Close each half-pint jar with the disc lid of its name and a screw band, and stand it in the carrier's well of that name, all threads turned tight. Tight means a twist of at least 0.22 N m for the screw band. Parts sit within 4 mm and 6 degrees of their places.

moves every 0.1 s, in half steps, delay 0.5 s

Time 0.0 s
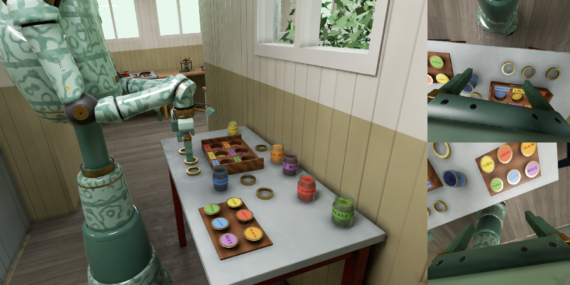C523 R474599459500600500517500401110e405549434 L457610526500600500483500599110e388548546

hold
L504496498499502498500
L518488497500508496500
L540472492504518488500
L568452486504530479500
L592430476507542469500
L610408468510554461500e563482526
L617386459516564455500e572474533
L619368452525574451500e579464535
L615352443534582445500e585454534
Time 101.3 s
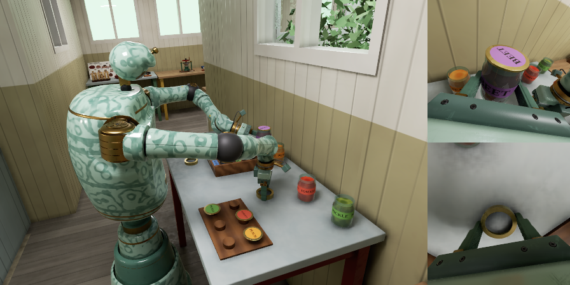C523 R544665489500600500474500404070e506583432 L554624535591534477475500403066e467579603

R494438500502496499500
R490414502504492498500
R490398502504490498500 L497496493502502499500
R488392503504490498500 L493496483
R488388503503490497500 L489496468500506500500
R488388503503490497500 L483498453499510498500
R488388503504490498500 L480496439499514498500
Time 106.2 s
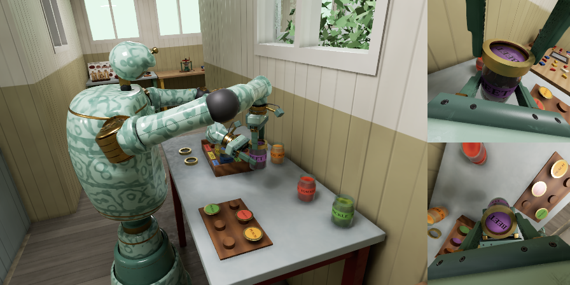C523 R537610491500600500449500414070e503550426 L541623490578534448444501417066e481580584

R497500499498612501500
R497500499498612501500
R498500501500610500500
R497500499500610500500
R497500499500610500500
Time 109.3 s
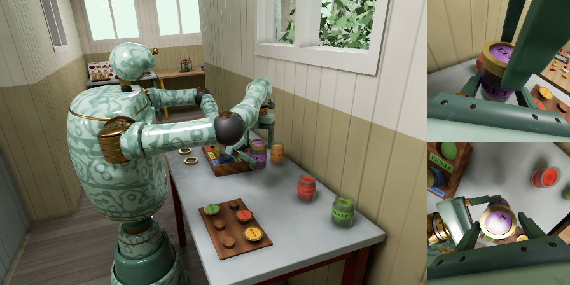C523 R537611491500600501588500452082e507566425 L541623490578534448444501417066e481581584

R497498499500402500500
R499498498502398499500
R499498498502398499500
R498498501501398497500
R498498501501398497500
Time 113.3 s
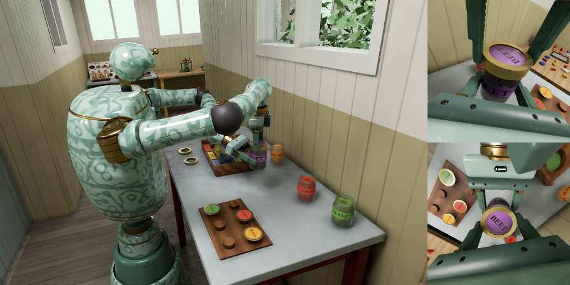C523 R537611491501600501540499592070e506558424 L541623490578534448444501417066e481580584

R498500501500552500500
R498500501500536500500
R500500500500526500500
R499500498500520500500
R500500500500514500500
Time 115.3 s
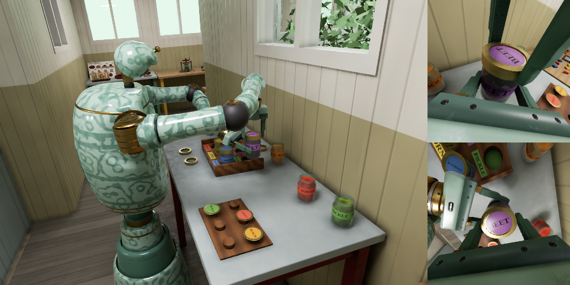C523 R534611522500600500599500516070e513564448 L538624521584534458455500411066e468580603

B504544574
B504542570
B504537563
B503531552
B503525542
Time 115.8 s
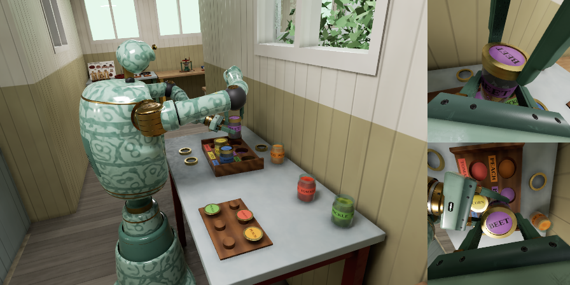C523 R516611581500600500591500542070e516564502 L520624581592534483482500402066e431580639

B502518530
B502510518
hold
L501496497500496500500
hold
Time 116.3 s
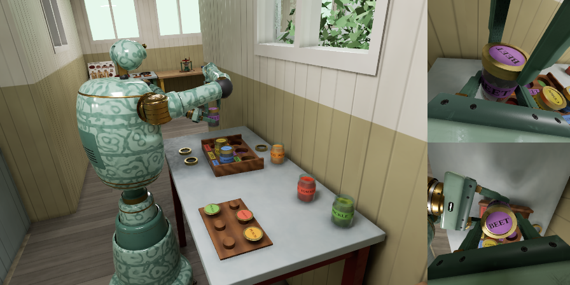C523 R489611623500600500579500562070e507564549 L493624624594534504505500400066e391580661

hold
hold
hold
hold
R499498498500500500500 L499498498500500500534
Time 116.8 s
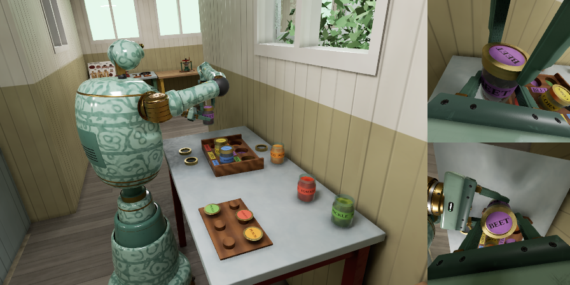C523 R484611630500600500576500565070e503564560 L488623631593535509509500400066e381580665

hold
hold
hold
hold
R506494500
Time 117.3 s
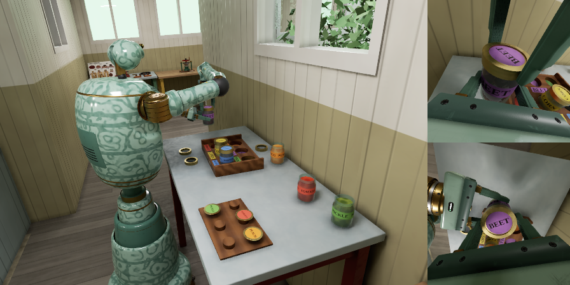C523 R484611630500600500576500565070e503564560 L488623631593535509509500400066e381580665

R517494500
R530482501
R538468502
R531448496502498499500
R517432489502492499500
R518436475500484500500
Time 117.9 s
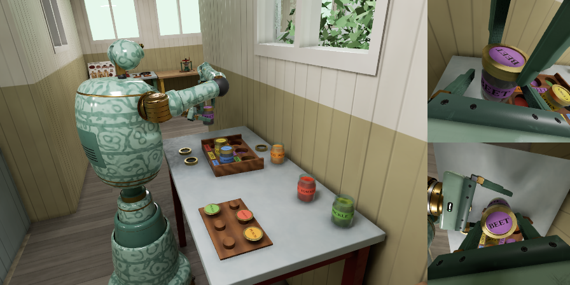C523 R484612630500600500576500565070e503564560 L488623631593535509509500400100e381580665

R525456462500476500500
R532478450500470500500
R535490447500468500500
R535494447500468500500
R534496450500468500500
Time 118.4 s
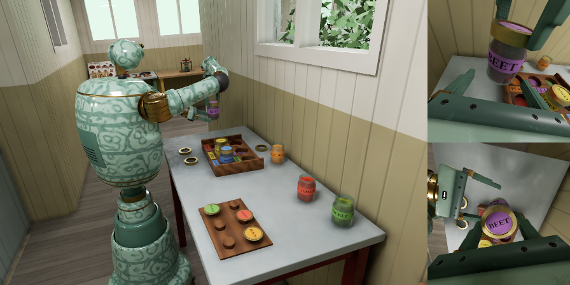C523 R492602629500600500574500567070e503558558 L488623631593535509509500400100e381580665

R534498450500468500500
R535498447500468500500
R535498447500468500500
R535496449500466500500
R534496450500466500500
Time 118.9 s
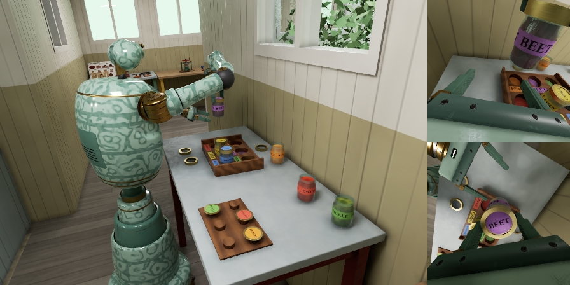C523 R500597618500600500554500584070e509553546 L488623631593535509509500400100e381580665

R534498450500468500500
R533498448500468500500
R533498448502468499500
R534500450502468499500
R534502450500468500500
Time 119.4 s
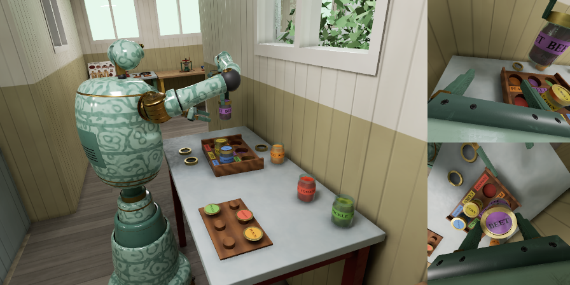C523 R510597604500600500526500596070e515553532 L488623631593535509509500400100e381580665

R532516452500470500500
R529534456500472500500
R521558468500480500500
R512576482499490498500
R503576492
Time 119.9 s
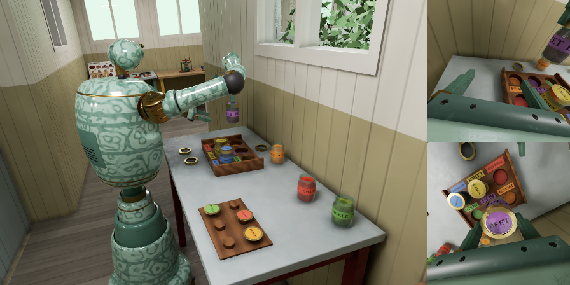C523 R520598591500600500496500600070e517553518 L488623631593535509509500400100e381580665

R499562498
R497542499
R497524499
R497510499
hold
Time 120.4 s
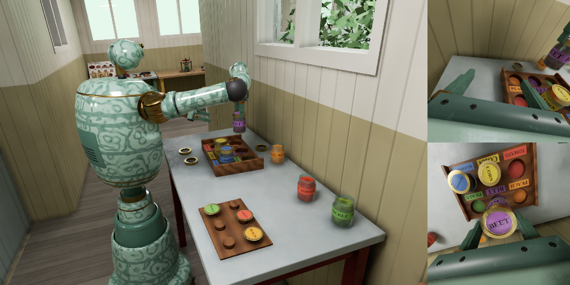C523 R527610581500600500476500597070e518559509 L488623631593535509509500400100e381580665

R500498500
hold
R497496499
hold
hold
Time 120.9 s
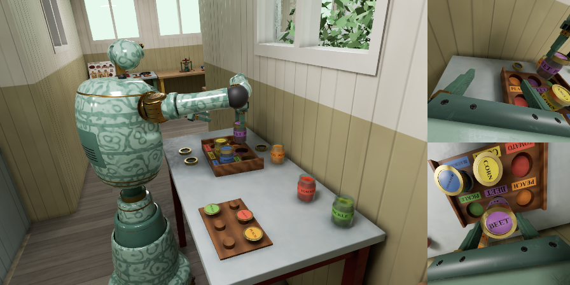C523 R526621581500600500476500597070e519565508 L488623631593535509509500400100e381580665

hold
hold
L498500501
hold
hold
